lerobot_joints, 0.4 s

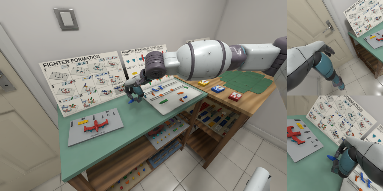R joints 146 70 -112 126 64 -57 50, 678 -270 75, 2 -2 -100, 97 24 1, 1, tips 24 42 134, 27 73 136, 8 55 79. L joints 117 86 -51 137 82 -88 51, 541 345 244, 0 0 -100, -100 0 0, 119, tips 22 14 152, 30 -130 154, 6 -130 154. Torso joints 283. Base. Head -34 36. Camera 250 -49 448, 68 -45 -58, -55 -83 0
{"right_j1.pos": 146.2, "right_j2.pos": 70.3, "right_j3.pos": -112.1, "right_j4.pos": 126.3, "right_j5.pos": 64.5, "right_j6.pos": -57.5, "right_j7.pos": 50.4, "right_grip.pos": 1, "right_thumb_x.pos": 24.1, "right_thumb_y.pos": 42.3, "right_thumb_z.pos": 133.5, "right_index_x.pos": 26.9, "right_index_y.pos": 72.8, "right_index_z.pos": 136.0, "right_middle_x.pos": 8.5, "right_middle_y.pos": 55.1, "right_middle_z.pos": 79.4, "left_j1.pos": 116.9, "left_j2.pos": 85.5, "left_j3.pos": -51.3, "left_j4.pos": 137.5, "left_j5.pos": 82.4, "left_j6.pos": -87.5, "left_j7.pos": 50.9, "left_grip.pos": 100, "left_thumb_x.pos": 21.6, "left_thumb_y.pos": 13.6, "left_thumb_z.pos": 151.9, "left_index_x.pos": 29.9, "left_index_y.pos": -129.6, "left_index_z.pos": 153.6, "left_middle_x.pos": 5.8, "left_middle_y.pos": -130.1, "left_middle_z.pos": 154.5, "t1.pos": 282.8, "forward.pos": 0.0, "left.pos": 0.0, "turn_left.pos": 0.0, "pan.pos": -33.6, "tilt.pos": 35.7}

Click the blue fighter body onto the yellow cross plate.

{"right_j1.pos": 143.7, "right_j2.pos": 60.3, "right_j3.pos": -110.6, "right_j4.pos": 118.4, "right_j5.pos": 83.3, "right_j6.pos": -45.7, "right_j7.pos": 20.1, "right_grip.pos": 0, "right_thumb_x.pos": 24.9, "right_thumb_y.pos": 47.3, "right_thumb_z.pos": 131.4, "right_index_x.pos": 27.7, "right_index_y.pos": 68.1, "right_index_z.pos": 134.0, "right_middle_x.pos": 8.5, "right_middle_y.pos": 55.1, "right_middle_z.pos": 79.3, "left_j1.pos": 116.8, "left_j2.pos": 85.6, "left_j3.pos": -51.3, "left_j4.pos": 137.4, "left_j5.pos": 82.4, "left_j6.pos": -87.3, "left_j7.pos": 50.9, "left_grip.pos": 100, "left_thumb_x.pos": 21.6, "left_thumb_y.pos": 13.6, "left_thumb_z.pos": 151.9, "left_index_x.pos": 29.9, "left_index_y.pos": -129.6, "left_index_z.pos": 153.6, "left_middle_x.pos": 5.8, "left_middle_y.pos": -130.1, "left_middle_z.pos": 154.5, "t1.pos": 283.2, "forward.pos": 0.0, "left.pos": 0.2, "turn_left.pos": 0.0, "pan.pos": -33.5, "tilt.pos": 35.7}
